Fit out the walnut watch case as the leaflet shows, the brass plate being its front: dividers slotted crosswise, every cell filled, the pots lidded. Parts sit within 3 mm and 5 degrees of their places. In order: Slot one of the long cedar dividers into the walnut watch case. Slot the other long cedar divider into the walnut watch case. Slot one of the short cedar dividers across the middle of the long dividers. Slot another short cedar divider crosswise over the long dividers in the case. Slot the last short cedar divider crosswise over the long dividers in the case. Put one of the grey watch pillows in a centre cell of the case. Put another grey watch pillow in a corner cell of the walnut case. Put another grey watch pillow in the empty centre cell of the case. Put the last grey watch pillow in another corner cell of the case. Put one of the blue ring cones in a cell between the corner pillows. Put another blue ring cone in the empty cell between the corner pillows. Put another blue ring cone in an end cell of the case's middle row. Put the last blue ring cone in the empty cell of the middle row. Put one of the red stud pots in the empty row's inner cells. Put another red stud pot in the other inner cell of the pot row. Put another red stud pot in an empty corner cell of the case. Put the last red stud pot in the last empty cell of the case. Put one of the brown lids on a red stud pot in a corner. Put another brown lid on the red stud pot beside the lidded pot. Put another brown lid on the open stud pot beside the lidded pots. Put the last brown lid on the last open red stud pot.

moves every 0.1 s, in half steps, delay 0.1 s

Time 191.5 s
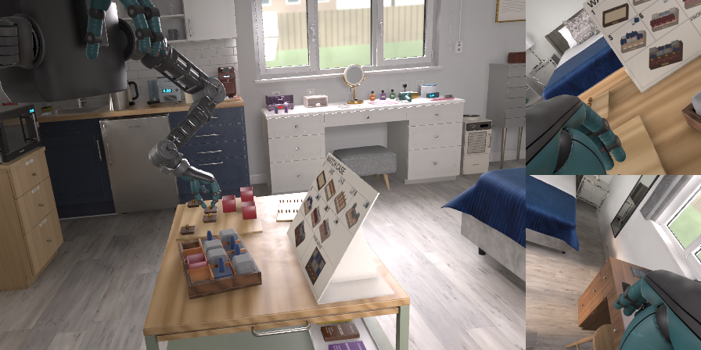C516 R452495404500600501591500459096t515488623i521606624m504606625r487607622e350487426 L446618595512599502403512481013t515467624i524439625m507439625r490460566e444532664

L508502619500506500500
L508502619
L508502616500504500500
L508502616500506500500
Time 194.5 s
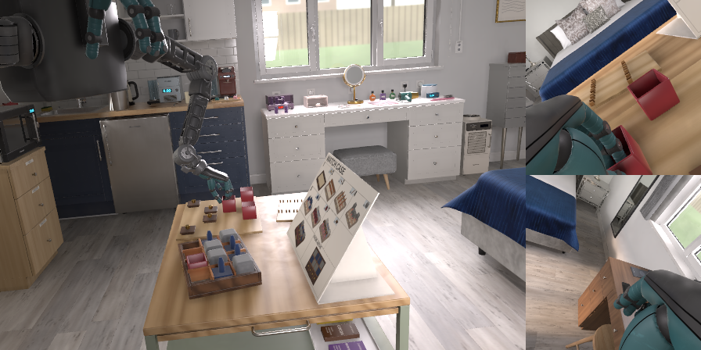C516 R452495404500600501591500459096t515488623i521606624m504606625r487607622e349487426 L452632643512599501401512491004t515463624i524444625m507443625r490460566e437512685

Lt500496500i500505500m500505500
L500486500t500499500i499501500m499500500
L500464500t500494498i499503499m499502499r500500499
L500436496501498502500t501489496i498504498m499503498r500500497
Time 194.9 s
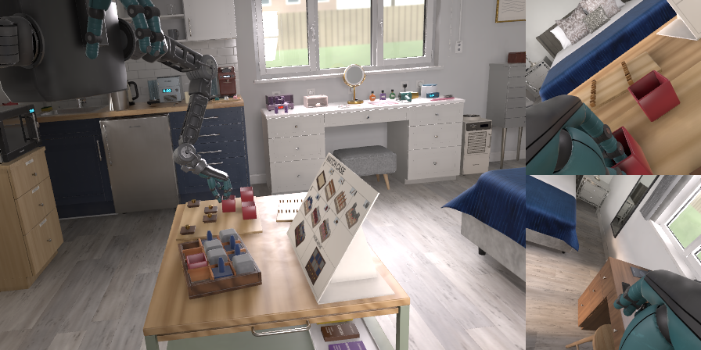C516 R452495404500600501591500459096t515488623i521606624m504606625r487607622e349487426 L452630642512599501401512491001t515462625i524446626m506445626r490460566e436511685

L499412482501496502500t501488495i499506497m500506497
L495412457502494499500r500500497
L490430428504494498500t501489496i499507497m500507497r500500497
L486458403504494498500
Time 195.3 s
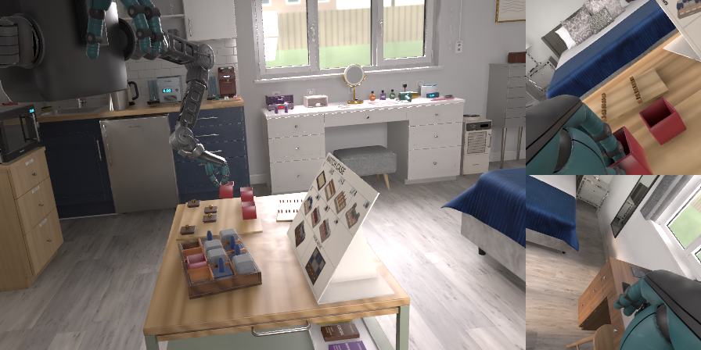C516 R452495404500600501591500459096t515488623i521606624m504606625r487607622e349487426 L451614637512599503402513488000t515460624i524447625m506446625r490460562e434502690

L486480390i498506498r500500497e536570453
L485494388504496498500
L485496388504496498500r500499497
L483496389504494500500
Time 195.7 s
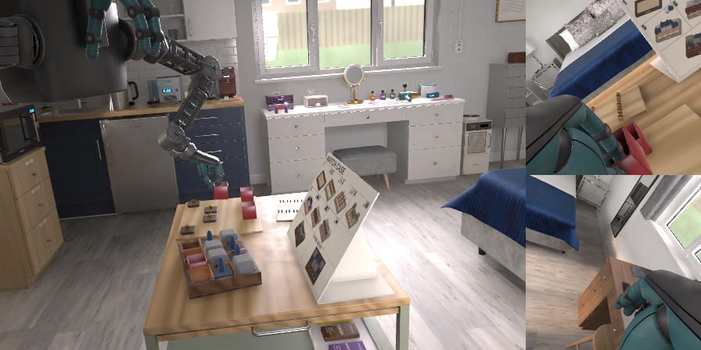C516 R452495404500600501591500459096t515488623i521606624m504606625r487607622e350487426 L448610615513599505402514485000t515460624i524447625m506446625r490460559e440514682

L483498389
L485498388502496499500r500499498e520580403
L485498388504496498500e516574396
L486496387504494498500e508568393
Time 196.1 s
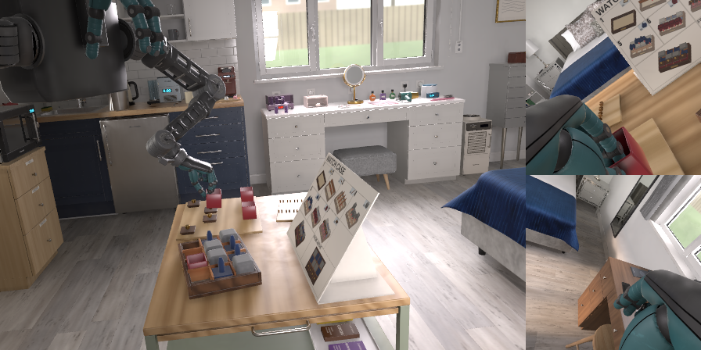C516 R452495404500600501591500459096t515488623i521606624m504606625r487607622e350487426 L444610593513599508403514481000t515460624i524447625m506446625r490458557e445531665

L485496388502494499500e499562394
L485496388502496499500e495554391
L485496388502496499500e485552392
L485494385501496497500e437568414
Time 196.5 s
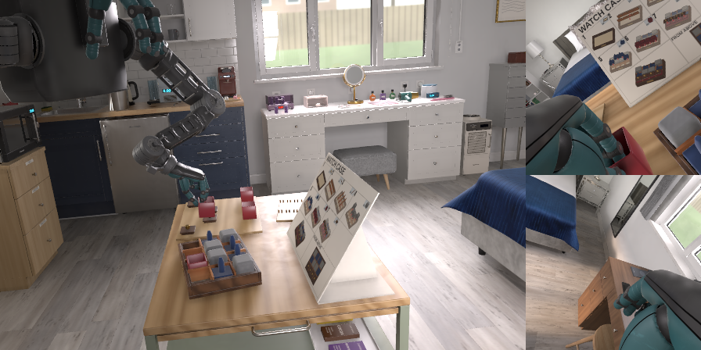C516 R452495404500600501591500459096t515488623i521606624m504606625r487607622e350487426 L441610570513599510404515478000t515460624i524447625m506446625r490458556e445544643

L485496392501496497500e397576431
L482498400502494499500e389566430
L487496396501494497500e409546413
L489498392501496497500e426528401
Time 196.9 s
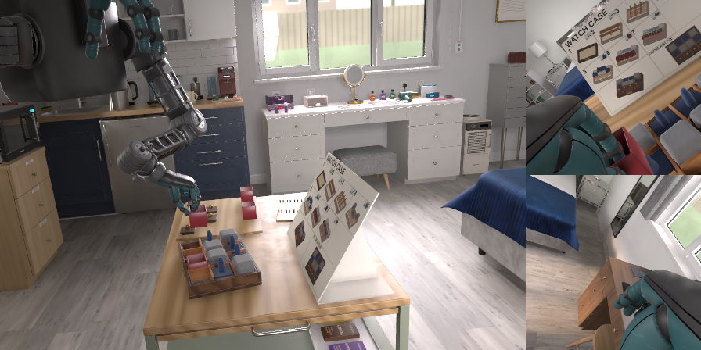C516 R452495404500600501591500459096t515488623i521606624m504606625r487607622e350487426 L437609549512598513405515474000t515460624i524447625m506446625r490458556e429557627

L488510402501496497500
L488526424501496497500
L495538453501496497500
L497538479
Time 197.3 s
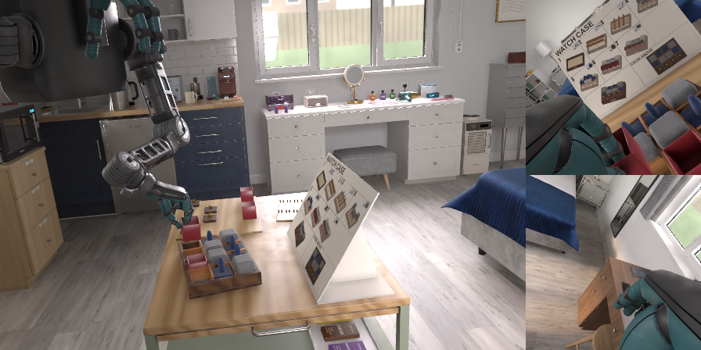C516 R452495404500600501591500459096t515488623i521606624m504606625r487607622e350487426 L435613532513598515406517471000t515460624i524447625m506446625r490458556e417560608

L500524496
L500508500
hold
hold
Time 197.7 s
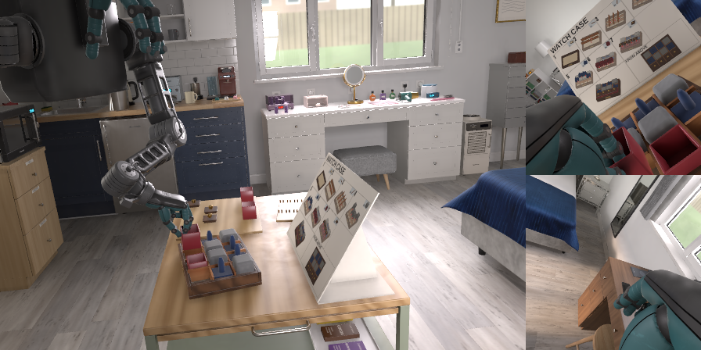C516 R452495404500600501591500459096t515488623i521606624m504606625r487607622e350487426 L435617530513598515406517471000t515460624i524447625m506446625r490458556e415560604

L500506500505500497500
L502514499508500493500
L501522497506500494500
L503528501e505496488
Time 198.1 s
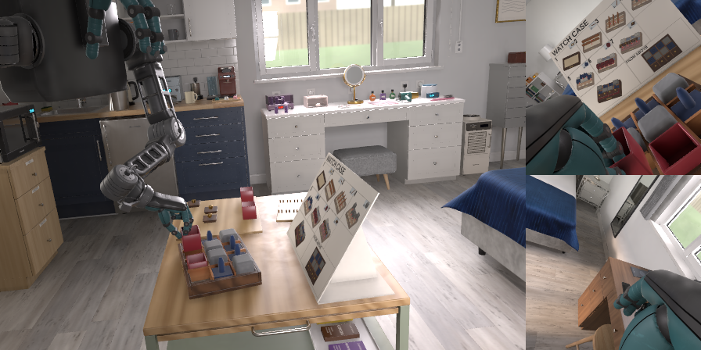C516 R452495404500600501591500459096t515488623i521606624m504606625r487607622e350487426 L435619530516597518406520471000t515460624i524447625m506446625r490458556e414560602

L501526502e509496491
L502518499
L503510496
L505508497
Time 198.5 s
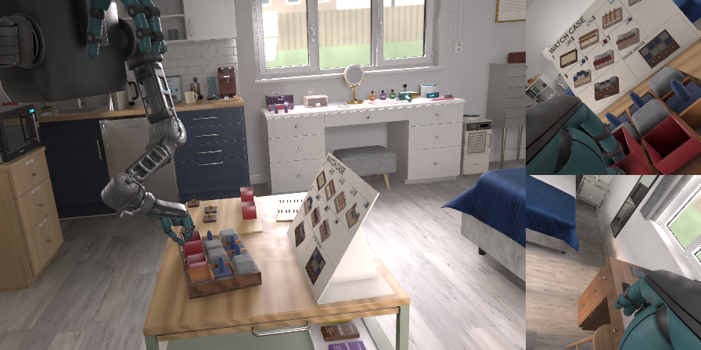C516 R452495404500600501591500459096t515488623i521606624m504606625r487607622e350487426 L435623530516597519406521472000t515460624i524447625m506446625r490458556e415559601

L504514503492500498500
L498520508484500495500
L494518510485500497500
hold
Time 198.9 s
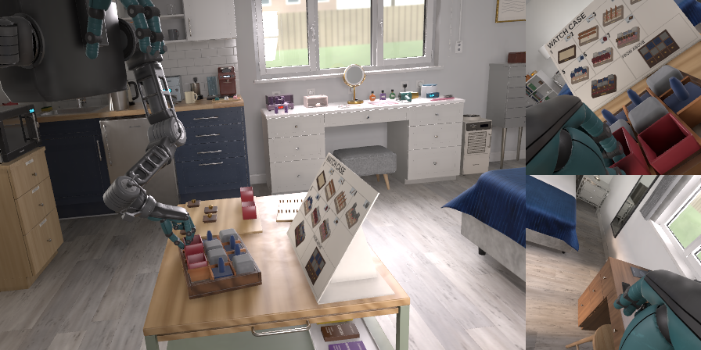C516 R452495404500600501591500459096t515488623i521606624m504606625r487607622e350487426 L435627531518598512407521470000t515460624i524447625m506447625r490458556e415560603

hold
hold
hold
L499510503499500498500
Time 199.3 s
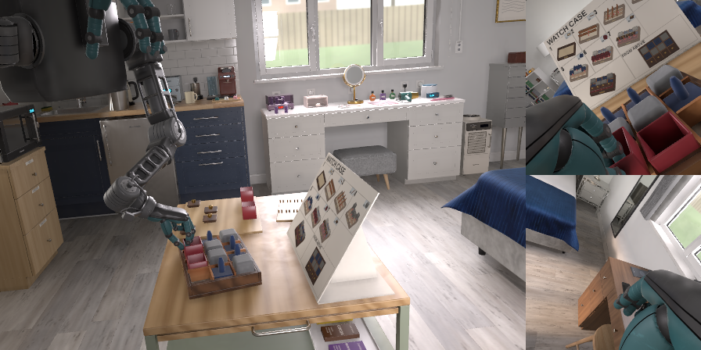C516 R452495404500600501591500459096t515488623i521606624m504606625r487607622e350487426 L435627531518598510407520470000t515460624i524447625m506447625r490458556e414560604

L499520503496500497500
L497526504
L498524501
L500516500
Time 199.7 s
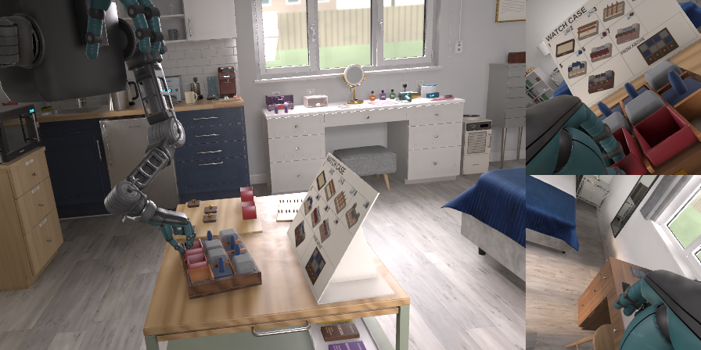C516 R452495404500600501591500459096t515488623i521606624m504606625r487607622e350487426 L435631531519598509407521469000t515460624i524447625m506447625r490458556e413561604

L500508500
L500504500
hold
hold
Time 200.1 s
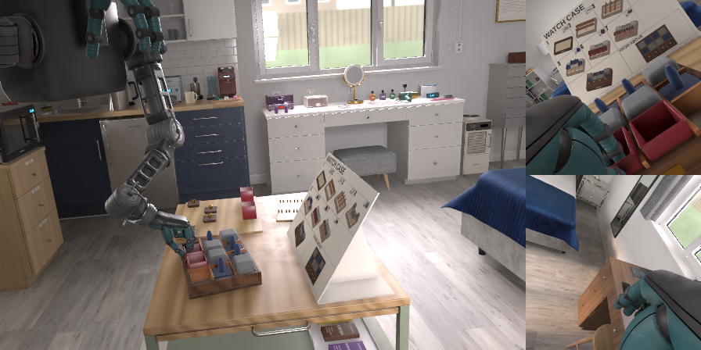C516 R452495404500600501591500459096t515488623i521606624m504606625r487607622e350487426 L435633531519598509407521469000t515460624i524447625m506447625r490458556e413561604

hold
Lt501494498i500503499m500503498
Lt499500500i500501500m500501500
Lt500502500i500498500m500498500
Lt500504500i500496500m500496500
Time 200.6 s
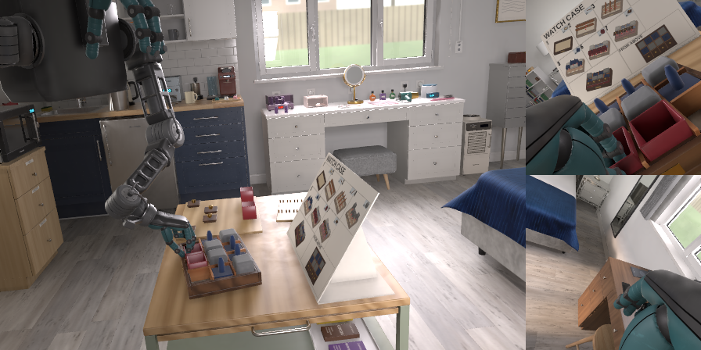C516 R452495404500600501591500459096t515488623i521606624m504606625r487607622e350487426 L435633531519598509407521469000t515461624i524446626m507446625r490458556e413561604

Lt500506500i500492500m500493500r500501502
Lr500501505
Lt500503500i500496500r500501505
Lr500501506
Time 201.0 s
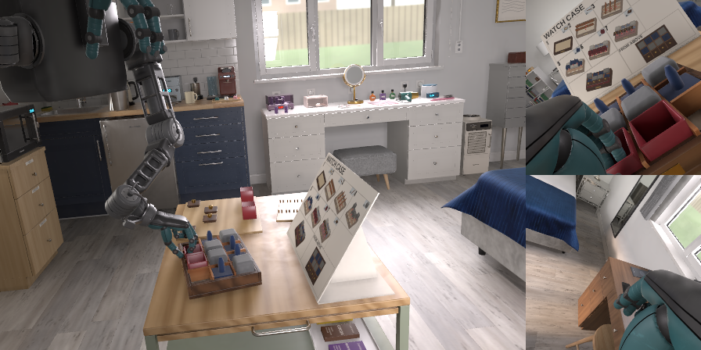C516 R452495404500600501591500459096t515488623i521606624m504606625r487607622e350487426 L435633531519598509407521469013t515467624i524439626m507439625r490459559e413561604

Lr500501505
Lr500501505
L500498500
L500496500
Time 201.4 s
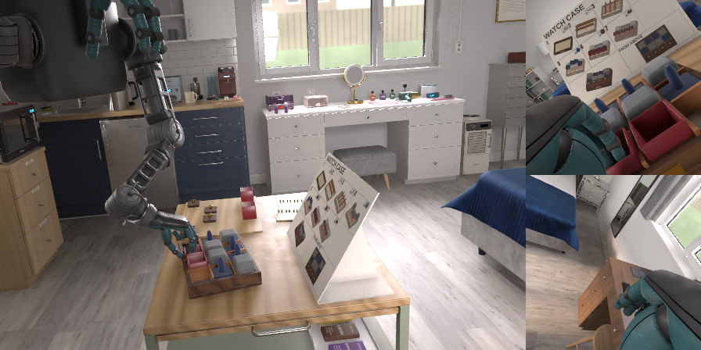C516 R452495404500600501591500459096t515488623i521606624m504606625r487607622e350487426 L435633531519598509407521469013t515467624i524439626m507439626r490460565e413561604

L500484500
L501462502
L505438513e524500528
L511422533499504503500
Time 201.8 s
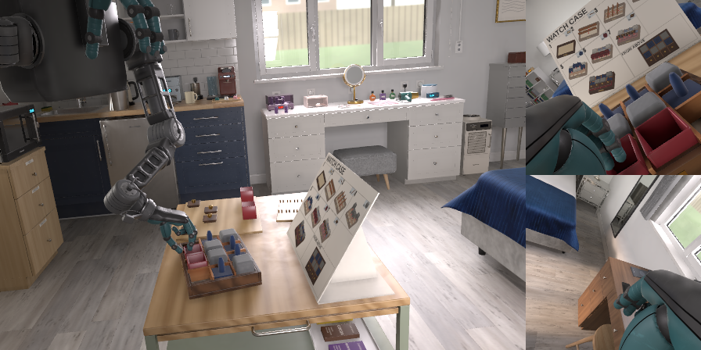C516 R452495404500600501591500459096t515488623i521606624m504606625r487607622e350487426 L435627531519598509407521469013t515467624i524439626m507439626r490460566e413561605

L523436563499508503500
L533466589500508504500
L538494604502506504500e538486611
L540502608499506503500e534478613
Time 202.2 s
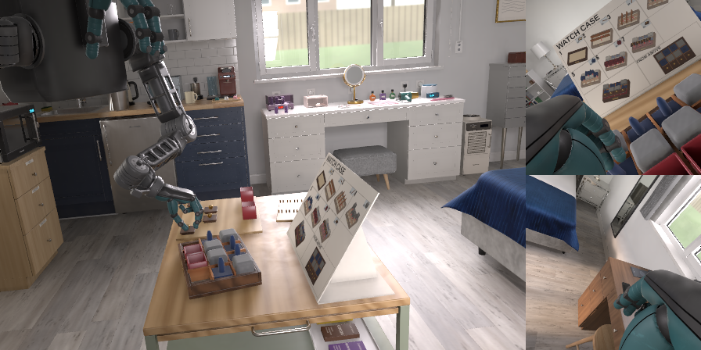C516 R452495404500600501591500459096t515488623i521606624m504606625r487607622e350487426 L440617545517598507405518474013t515467624i524439626m507439626r490460566e421561620

L540504608499506503500e530470614
L540506611499506503500e525462614
L540506608499506503500e523454610
L540504608499506503500e522446607
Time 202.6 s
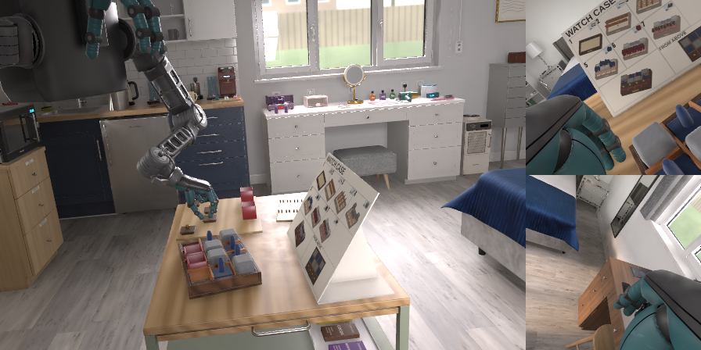C516 R452495404500600501591500459096t515488623i521606624m504606625r487607622e350487426 L449617566516599505404517478013t515467624i524439626m507439626r490460566e427555643

L540504608499508503500e519438601
L541504610499506503500e516430596
L540504608499506503500e512424589
L540504608499506503500e508420582
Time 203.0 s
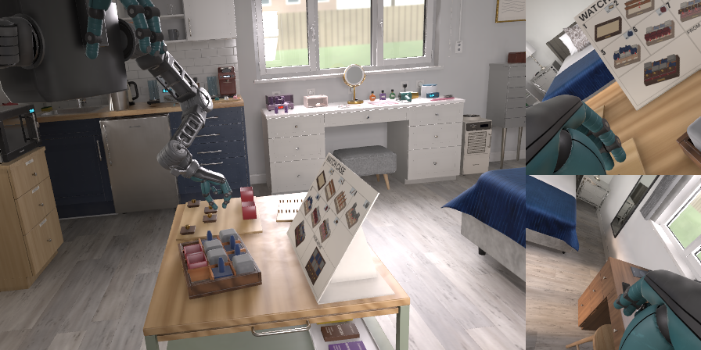C516 R452495404500600501591500459096t515488623i521606624m504606625r487607622e350487426 L457617588515599504403515482013t515467624i524439626m507439626r490460566e432543663

L540506608499506503500e507416576
L541504610499506503500
L540504608499506503500
L538506604499506503500
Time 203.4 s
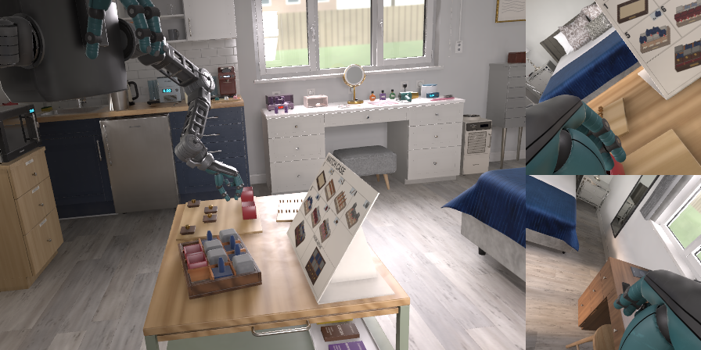C516 R452495404500600501591500459096t515488623i521606624m504606625r487607622e350487426 L466618610513599503402514487013t515467624i524439626m507439626r490460566e433526679

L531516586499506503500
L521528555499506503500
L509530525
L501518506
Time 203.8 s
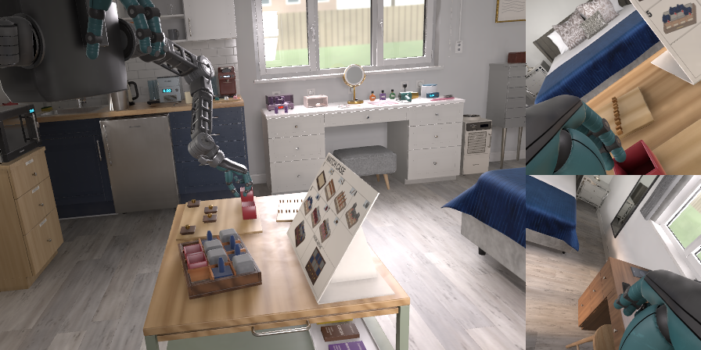C516 R452495404500600501591500459096t515488623i521606624m504606625r487607622e350487426 L471621625512599501401512491013t515467624i524439626m507439626r490460566e433514686

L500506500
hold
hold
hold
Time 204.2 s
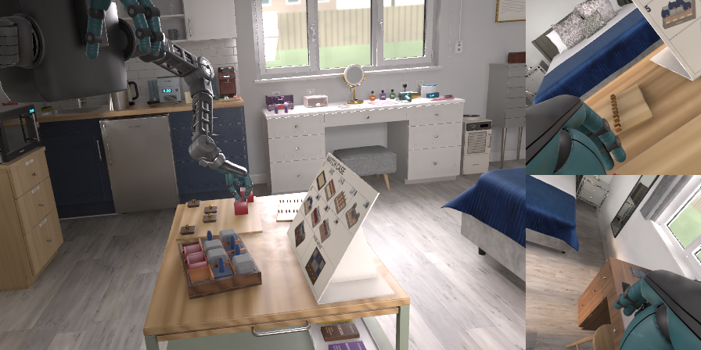C516 R452495404500600501591500459096t515488623i521606624m504606625r487607622e350487426 L471623625512599501401512491013t515467624i524439626m507439626r490460566e432515686

L490500515
L480500529
L466500546500498500500
L462500552
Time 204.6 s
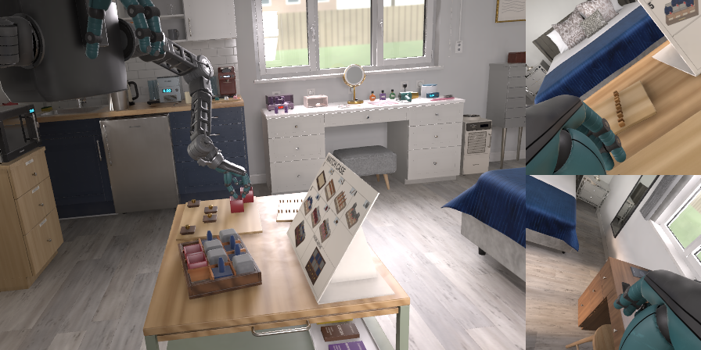C516 R452495404500600501591500459096t515488623i521606624m504606625r487607622e350487426 L469623629512599502401512491013t515467624i524439626m507439626r490460566e432513687

L466500546
L476502536500498500500
L487502518
hold
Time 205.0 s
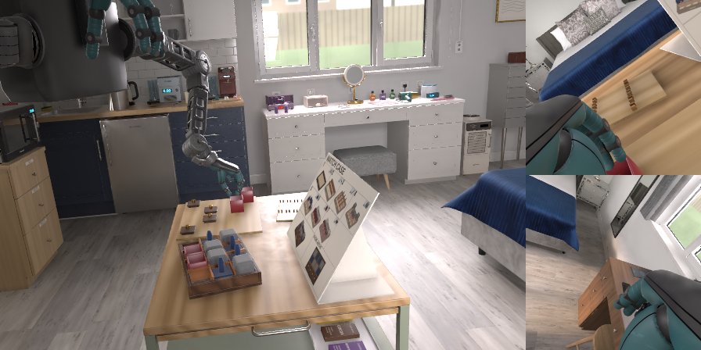C516 R452495404500600501591500459096t515488623i521606624m504606625r487607622e350487426 L463623637512599501401512490013t515467624i524439626m507439626r490460566e430508690

hold
hold
L492500511
L484500525
L480500534
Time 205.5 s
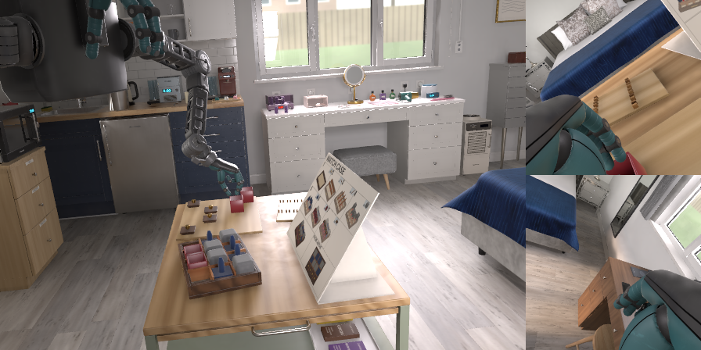C516 R452495404500600501591500459096t515488623i521606624m504606625r487607622e350487426 L462623638512599501401512490013t515467624i524439626m507439626r490460566e430508690

L482500530500498500500
L492500518
L497500506
hold
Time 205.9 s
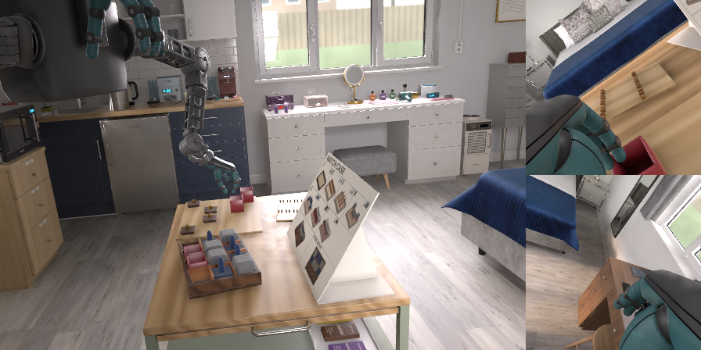C516 R452495404500600501591500459096t515488623i521606624m504606625r487607622e350487426 L459623644512599501401512489013t515467624i524439626m507439626r490460566e429505692

hold
L501510490
L503520480
L502530478
L501532488
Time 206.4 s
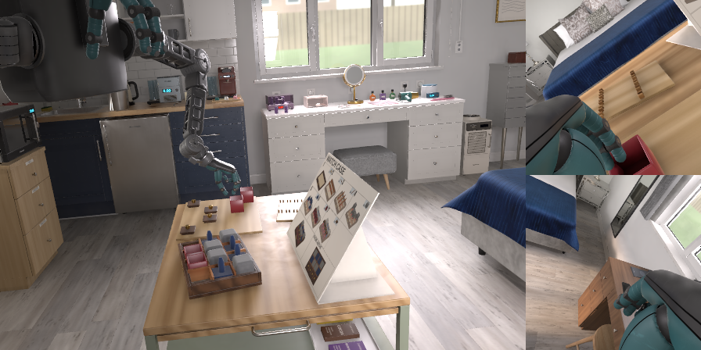C516 R452495404500600501591500459096t515488623i521606624m504606625r487607622e350487426 L459625642512599502401512489013t515467624i524439626m507439626r490460566e429507691

L501532497
L500528500e503522489
L500516500
L502506499499500498500
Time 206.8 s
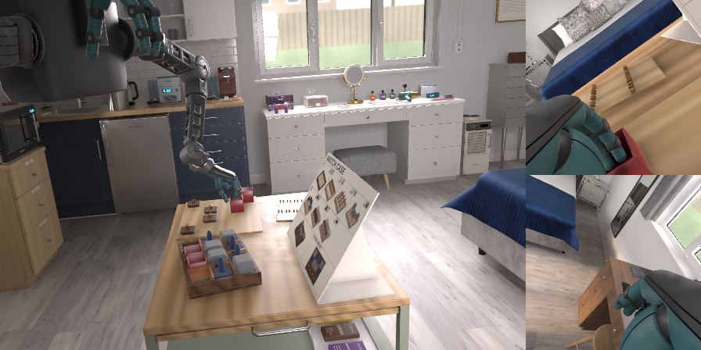C516 R452495404500600501591500459096t515488623i521606624m504606625r487607622e350487426 L459631641512599502401512489013t515467624i524439626m507439626r490460566e429513689

L500500500
hold
hold
Lt500495500i500505500m500506500
hold
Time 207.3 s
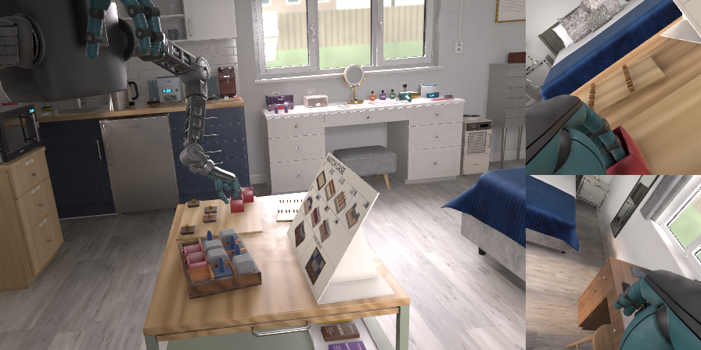C516 R452495404500600501591500459096t515488623i521606624m504606625r487607622e350487426 L459632640513599501401513489013t515467624i524439626m507439626r490460566e429514688

Li500506500m500506500
Lt500496500i500506500m500506500
Lt500496500i500506500m500505500
Lt500496500
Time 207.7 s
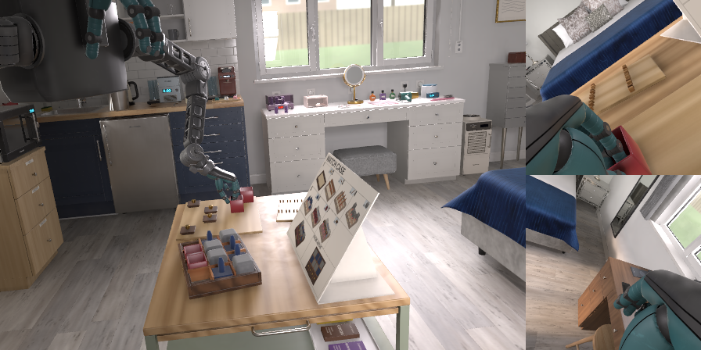C516 R452495404500600501591500459096t515488623i521606624m504606625r487607622e350487426 L459632641512599501401513489002t515462624i524445626m507445626r490460566e429514688

Lt500497499i499502499m499502499
Lt501492497i498503498m499504497r500499498
Lt501488495i498505497m499506496r500500497
hold
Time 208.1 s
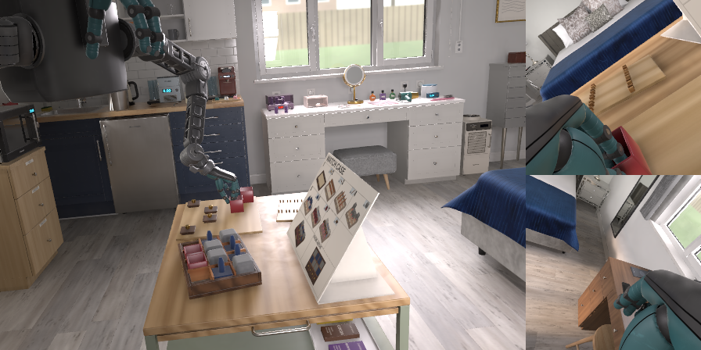C516 R452495404500600501591500459096t515488623i521606624m504606625r487607622e350487426 L459632641513599501401513489000t515462625i524447626m506447626r490460566e429514688

L500488500t501488496i499506498r500500497
L500464500r500500497
L498434496
L496412489500496500500r500500497
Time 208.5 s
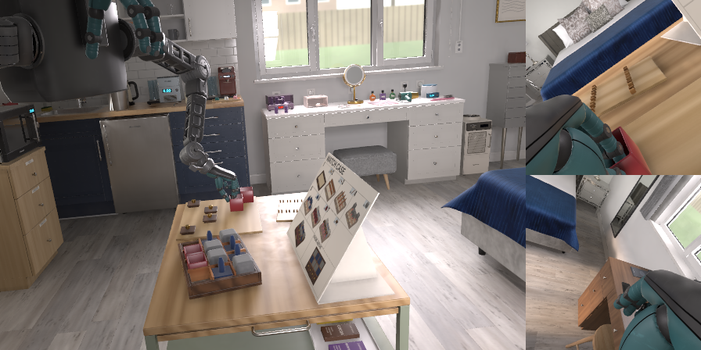C516 R452495404500600501591500459096t515488623i521606624m504606625r487607622e350487426 L459629640512599501401513489000t515461624i524447626m506448625r490460562e429511689

L490410465500494500500
L481428435501492497500
L474454410501494497500r500499498
L468476395501494497500
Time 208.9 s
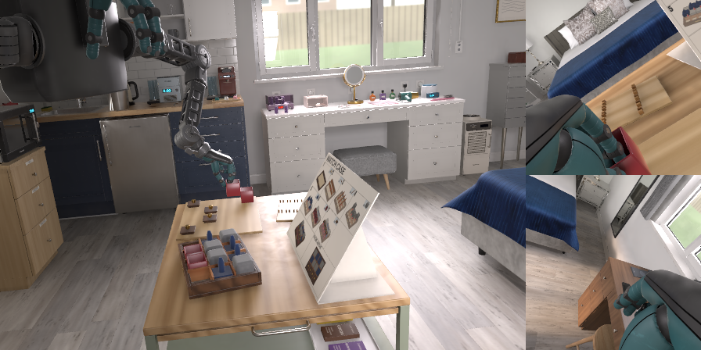C516 R452495404500600501591500459096t515488623i521606624m504606625r487607622e350487426 L457612634513599502402513486000t515461624i524447626m506448625r490460559e430503692

L469490392501494497500
L468496390r500499498e499602448
L468498390499496498500e498600437
L469496392499496498500e493600429
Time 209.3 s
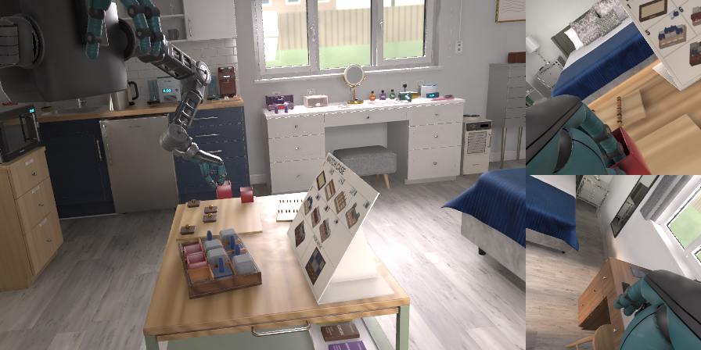C516 R452495404500600501591500459096t515488623i521606624m504606625r487607622e350487426 L451609613514599503403515482000t515461624i524447626m506448625r490459557e429521685

L467496393501494497500r499499499e487598421
L467496393501494497500e486594412
L468496390e485584406
L467496393500496500500e482576400
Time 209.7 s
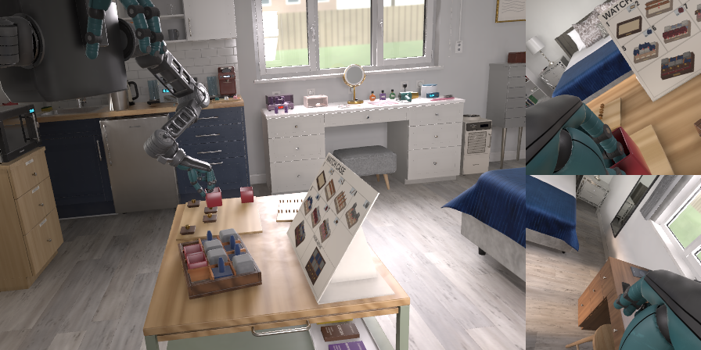C516 R452495404500600501591500459096t515488623i521606624m504606625r487607622e350487426 L444609591516599504404516477000t515461624i524447626m506447625r490457555e427540669

L467496393501494497500e479568395
L467496393501494497500e478560392
L468496390499496498500e462554393
L469494392499496498500e435550397
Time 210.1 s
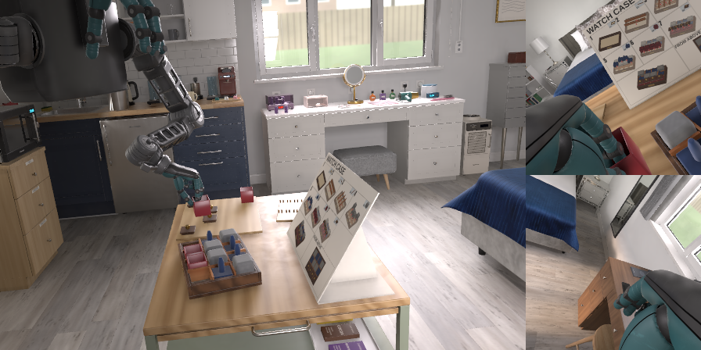C516 R452495404500600501591500459096t515488623i521606624m504606625r487607622e350487426 L437609569516599505405517474000t515461624i524447626m506447625r489457555e423555648

L472506402499494498500e415542407
L474524419499494498500e420528420
L484540445499496498500e449514444
L492544473499496498500
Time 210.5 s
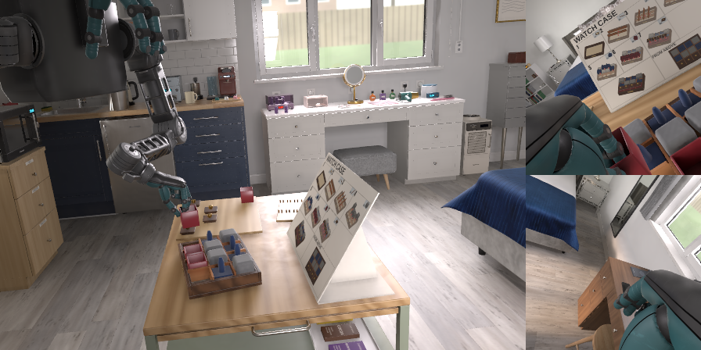C516 R452495404500600501591500459096t515488623i521606624m504606625r487607622e350487426 L430611550516598506406517470000t515461624i524447626m506447625r489457555e409563629

L498536492
L499520498
hold
hold
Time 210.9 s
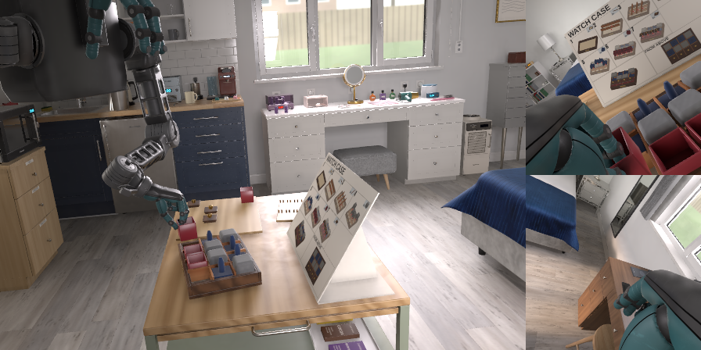C516 R452495404500600501591500459096t515488623i521606624m504606625r487607622e350487426 L429618546517598506407518468000t515461624i524447626m506447625r489457555e405564625

hold
L505504502500506500500
L508512502501510502500
L508520502
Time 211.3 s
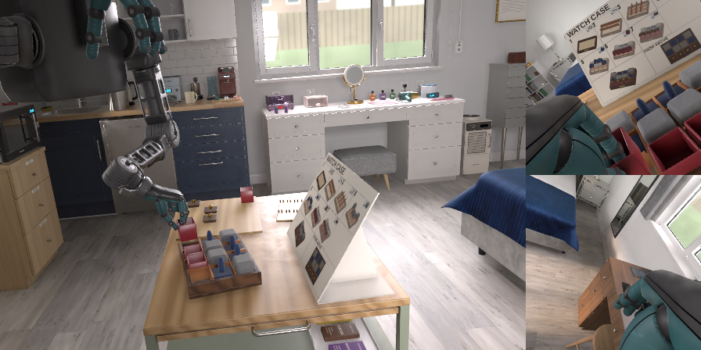C516 R452495404500600501591500459096t515488623i521606624m504606625r487607622e350487426 L430618546517598506406518470000t515461624i524447626m506447625r489457555e405564625

L503526501
L500526500
L500520500
L504510498
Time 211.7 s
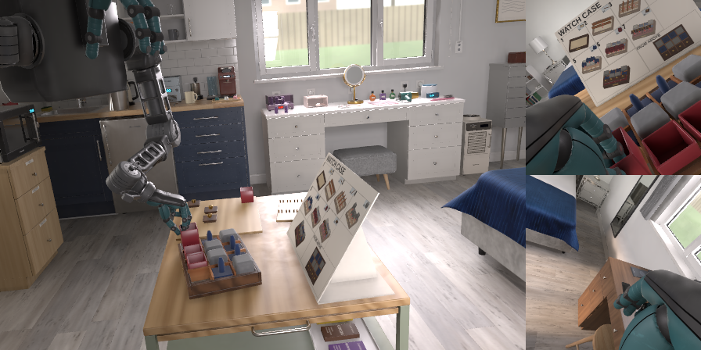C516 R452495404500600501591500459096t515488623i521606624m504606625r487607622e350487426 L431623547516598506405517473000t515461624i524447626m506447625r489457555e406564626

L505506497
L504512498
L500518500
L500514500
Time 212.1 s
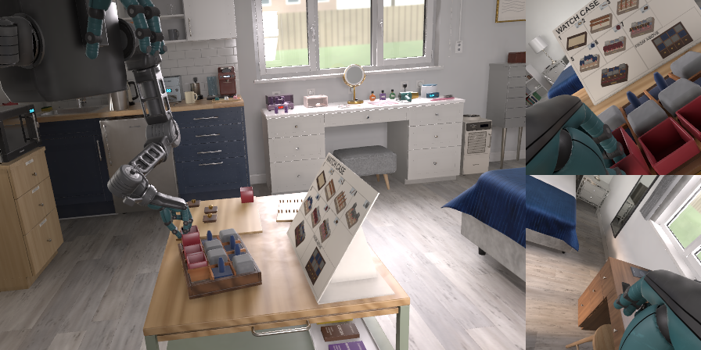C516 R452495404500600501591500459096t515488623i521606624m504606625r487607622e350487426 L431625546516598505405517472000t515461624i524447626m506447625r489457555e406564625

hold
L500500500
hold
hold
L500510500
